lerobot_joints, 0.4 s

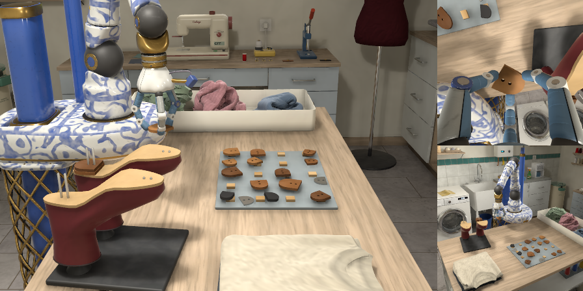R joints 30 7 -27 127 5 47 72, 250 -277 238, 1 0 -100, -68 -74 0, 46, tips 0 -31 146, 27 16 146, -27 16 146. Torso joints 591. Base. Camera 436 -1460 637, -3 93 -36, 100 3 -2
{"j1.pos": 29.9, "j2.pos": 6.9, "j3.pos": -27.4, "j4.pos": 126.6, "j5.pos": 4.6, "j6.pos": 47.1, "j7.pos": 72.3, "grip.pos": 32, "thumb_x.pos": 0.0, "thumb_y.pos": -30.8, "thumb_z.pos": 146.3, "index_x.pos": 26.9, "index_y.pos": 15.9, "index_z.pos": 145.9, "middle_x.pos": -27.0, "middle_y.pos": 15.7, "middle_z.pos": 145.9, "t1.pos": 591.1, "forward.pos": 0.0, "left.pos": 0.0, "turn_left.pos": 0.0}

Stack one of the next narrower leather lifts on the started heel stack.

{"j1.pos": 35.4, "j2.pos": 6.3, "j3.pos": -35.3, "j4.pos": 122.1, "j5.pos": 4.0, "j6.pos": 52.8, "j7.pos": 87.0, "grip.pos": 22, "thumb_x.pos": 0.0, "thumb_y.pos": -18.7, "thumb_z.pos": 142.4, "index_x.pos": 11.7, "index_y.pos": 7.3, "index_z.pos": 140.2, "middle_x.pos": -11.8, "middle_y.pos": 7.1, "middle_z.pos": 140.2, "t1.pos": 591.1, "forward.pos": 0.1, "left.pos": 0.0, "turn_left.pos": 0.0}
